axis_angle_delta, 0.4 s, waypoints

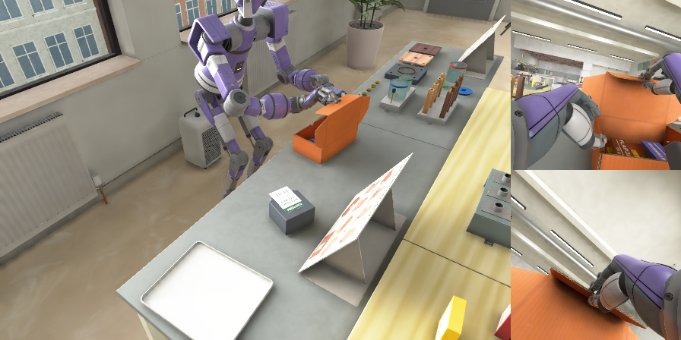R 635 5 221, 99 0 -11, 11 0 99, 0, tips 15 38 124, 25 52 126, 5 53 124, -10 43 55. L 570 129 109, 54 -65 -54, -83 -31 -46, 36, tips 15 -21 125, 24 -72 125, 6 -72 125, -10 -40 66. Base. Camera 1370 -1135 925, -58 53 -62, 69 72 -3

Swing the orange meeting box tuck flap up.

right position: 0.7 -0.1 -1.4; rotation: -0.45 0.78 -0.44 0.7; thumb: 0.2 2.0 -0.8; index: -0.5 -1.5 -0.6; middle: 0.1 -1.0 -0.5; ring: 0.0 -0.1 0.1
left position: 0.0 -0.1 -0.5; rotation: 0.70 0.65 -0.30 0.5; gripper: 4.6; thumb: -0.6 0.9 0.0; index: 0.0 0.0 0.0; ring: 0.1 0.0 0.0
base: 0.0 0.0 0.0
